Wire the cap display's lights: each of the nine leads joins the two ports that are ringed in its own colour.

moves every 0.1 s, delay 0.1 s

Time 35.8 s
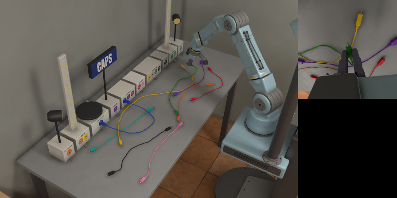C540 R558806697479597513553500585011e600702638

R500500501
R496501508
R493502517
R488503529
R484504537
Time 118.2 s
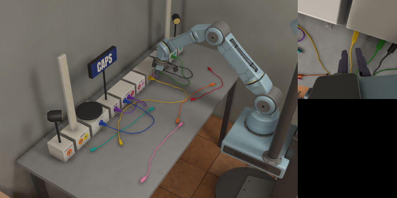C540 R508804664477597501502500600019e578711626

R506496494500482500500
R504498493500482500500
R504500492500482500500
R504501491500481500500
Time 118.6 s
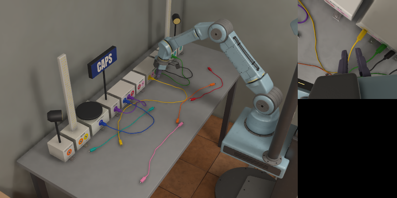C540 R511803661478597494474500597019e582710630

R504501490500481500500
R504502490500481500500
R504502490500482500500
R504501491500482500500
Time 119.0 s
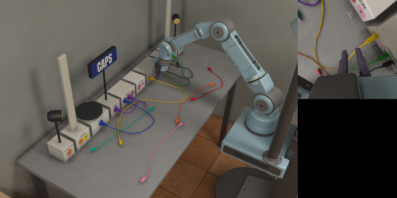C540 R512804657480597488448500585019e584710633

R504501491500481500500
R504502491500481500500
R505502490500481500500
R504502490500482500500
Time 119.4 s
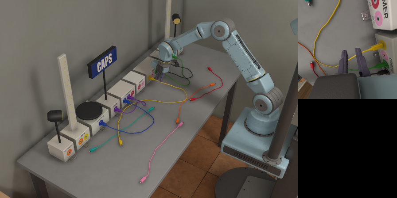C540 R514804653484597483426500567019e586710635

R504502491500482500500
R505503491499482500500
R505503491499481500500
R504503491500481500500
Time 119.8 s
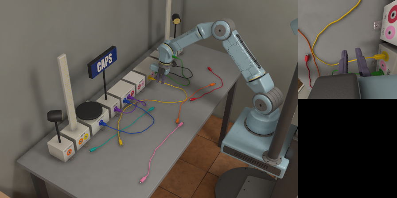C540 R516805649489597479410500544019e587711637

R504503491500481500500
R504503491500482500500
R504503491500482500500
R505503491500481500500
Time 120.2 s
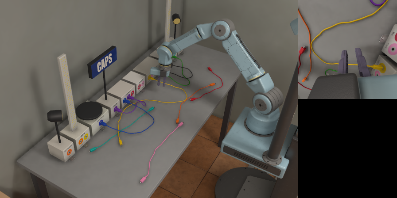C540 R518807644497597476401500513019e586713639

R505503491500481500500
R504503491500482500500
R503503492500483500500
R504502493500485499500
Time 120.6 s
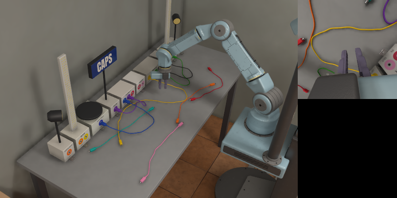C540 R520808641503597476401500485019e586714640

R503502494500488500500
R502501496500492500500
R502501498500494500500
hold
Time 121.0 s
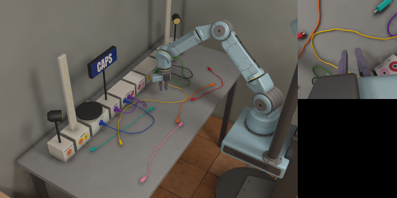C540 R521808639507597477404500472019e585714640

hold
hold
B500502500
B499508500
B499517500
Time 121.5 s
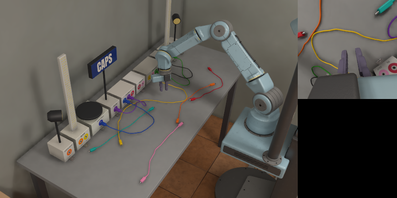C540 R521808639507597477404500470019e585714639

B500527500
B500536500
B500543499
B499549499
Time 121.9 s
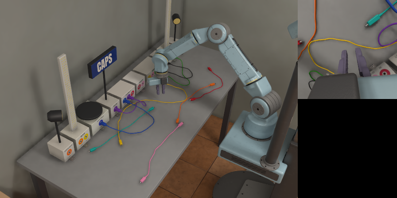C540 R516808629507597477404500470019e580714630

B499555499
B500560499
B499563499
B499565500
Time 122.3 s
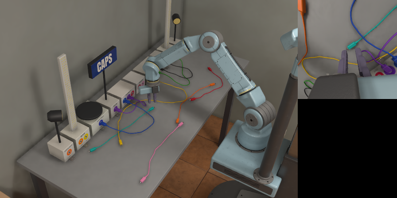C540 R503809610507597477404500471019e567714610

B499567500
R499501500 B499567499
B499565499
B499562499
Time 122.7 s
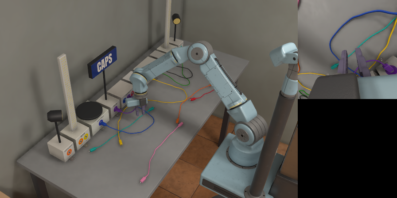C540 R488808585507597477404500471019e552714586

B499558499
B499552499
B500546500
B499539500
